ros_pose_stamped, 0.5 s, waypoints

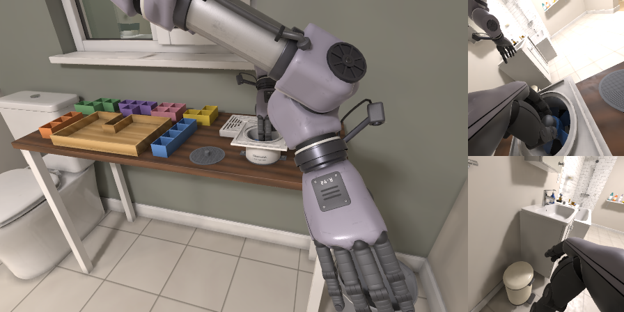R 606 -69 134, 41 15 -90, 35 -94 0, 96, tips 15 -12 123, 26 105 124, 5 106 125, -16 106 122, -40 102 103. L 303 328 66, 1 1 -100, -43 90 1, 18, tips 17 -30 124, 22 -62 125, 5 -64 125, -12 -43 55, -28 -40 51. Base. Camera 553 -344 427, -40 76 -51, 90 44 -3
right_pose: {position: {x: 0.6062, y: -0.0686, z: 0.1336}, orientation: {x: -0.960, y: -0.171, z: -0.220, w: 0.039}}
right_gripper: {position: 0.0960}
right_thumb: {thumb_x: 0.0150, thumb_y: -0.0121, thumb_z: 0.1231}
right_index: {index_x: 0.0259, index_y: 0.1054, index_z: 0.1244}
right_middle: {middle_x: 0.0050, middle_y: 0.1063, middle_z: 0.1253}
right_ring: {ring_x: -0.0161, ring_y: 0.1062, ring_z: 0.1217}
right_little: {little_x: -0.0397, little_y: 0.1020, little_z: 0.1032}
left_pose: {position: {x: 0.3028, y: 0.3283, z: 0.0662}, orientation: {x: -0.222, y: 0.975, z: 0.005, w: 0.005}}
left_gripper: {position: 0.0183}
left_thumb: {thumb_x: 0.0170, thumb_y: -0.0297, thumb_z: 0.1245}
left_index: {index_x: 0.0218, index_y: -0.0622, index_z: 0.1254}
left_middle: {middle_x: 0.0050, middle_y: -0.0638, middle_z: 0.1255}
left_ring: {ring_x: -0.0118, ring_y: -0.0427, ring_z: 0.0555}
left_little: {little_x: -0.0278, little_y: -0.0403, little_z: 0.0512}
base: {forward: 0.0000, left: 0.0000, turn_left: 0.000}

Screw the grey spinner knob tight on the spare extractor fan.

right_pose: {position: {x: 0.6056, y: -0.0688, z: 0.1335}, orientation: {x: -0.960, y: -0.171, z: -0.220, w: 0.039}}
right_thumb: {thumb_x: 0.0150, thumb_y: -0.0120, thumb_z: 0.1231}
left_pose: {position: {x: 0.3001, y: 0.3292, z: 0.0662}, orientation: {x: 0.337, y: 0.942, z: -0.001, w: -0.001}}
left_gripper: {position: 0.0019}
left_thumb: {thumb_x: 0.0150, thumb_y: -0.0546, thumb_z: 0.1145}
left_index: {index_x: 0.0209, index_y: -0.0499, index_z: 0.1213}
left_middle: {middle_x: 0.0050, middle_y: -0.0498, middle_z: 0.1196}
left_ring: {ring_x: -0.0116, ring_y: -0.0423, ring_z: 0.0558}
left_little: {little_x: -0.0276, little_y: -0.0404, little_z: 0.0512}
base: {forward: 0.0005, left: -0.0004, turn_left: 0.000}
